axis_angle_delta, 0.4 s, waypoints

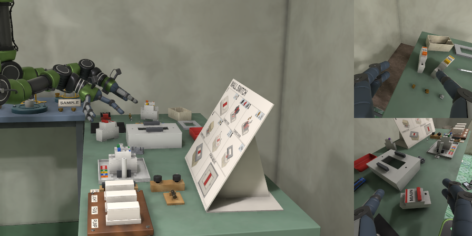R 465 -22 96, 51 -66 -56, -79 -61 -1, 120, tips 0 -69 145, 12 68 147, -12 68 147. L 582 354 83, 79 21 -57, 26 -97 0, 95, tips 0 57 145, 12 -56 147, -12 -56 147. Base. Camera 423 -1741 468, 17 96 -22, 98 -17 2

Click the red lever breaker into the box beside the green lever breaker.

right position: 0.1 -0.1 -1.4; rotation: 0.19 0.98 -0.01 0.6; gripper: 11.2; thumb: 0.0 0.5 0.0; index: 0.0 -0.4 0.0; middle: 0.0 -0.4 0.0
left rotation: -0.98 -0.19 0.01 0.1; gripper: 9.6; thumb: 0.0 0.0 0.0; index: 0.0 0.0 0.0; middle: 0.0 0.0 0.0
base: 0.0 0.0 0.0
